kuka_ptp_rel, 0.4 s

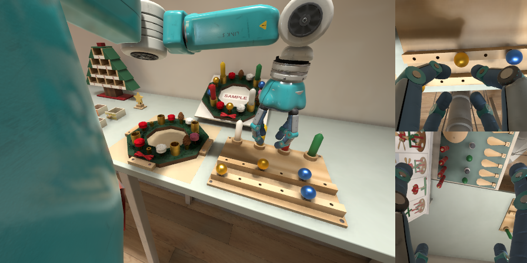R joints 101 56 -73 74 -74 104 133, 521 -256 406, 0 0 -100, 0 100 0, 126, tips 0 -73 123, 72 0 123, 0 72 123, -72 0 123. L joints 50 51 -51 106 -110 96 44, 432 247 113, -1 1 -100, 97 -24 -1, 36, tips 0 24 124, 24 0 123, 0 -25 124, -24 0 123. Torso joints 554. Base. Head 57 31. Camera 126 75 314, 47 72 -51, 83 -55 0

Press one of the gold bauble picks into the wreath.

L: PTP_REL {A1 -1.41, A2 -0.84, A3 -1.22, A4 -1.28, A5 -1.98, A6 -1.91, A7 -0.71}
L: GRIP(36.2)
